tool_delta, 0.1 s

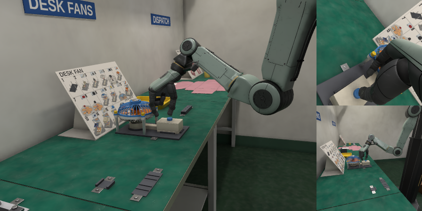R 3 268 926, 0 100 0, -100 0 -10, 18, tips 20 30 149, 20 82 150, 8 52 89, -14 49 79. Base. Camera 1156, -1 25 97, 100 6 0

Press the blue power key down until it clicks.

R500500508500500500499t500500500i500500500m499500500r500500500 B500500500
